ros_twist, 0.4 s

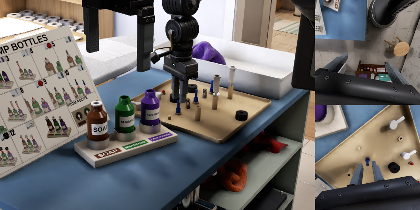R 480 -297 62, 0 0 -100, 81 -59 0, 26. L 389 359 405, 0 0 -100, -91 42 0, 110. Base. Camera 80 1046 650, 30 -86 -40, -94 -34 3

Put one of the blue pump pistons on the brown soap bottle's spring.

right_twist: {linear: {x: -0.001, y: -0.001, z: -0.018}, angular: {x: 0.00, y: 0.00, z: 0.00}}
right_gripper: {position: 0.026}
left_twist: {linear: {x: 0.000, y: 0.000, z: 0.000}, angular: {x: 0.00, y: 0.00, z: 0.00}}
left_gripper: {position: 0.110}
cmd_vel: {linear: {x: 0.000, y: 0.000}, angular: {z: 0.000}}
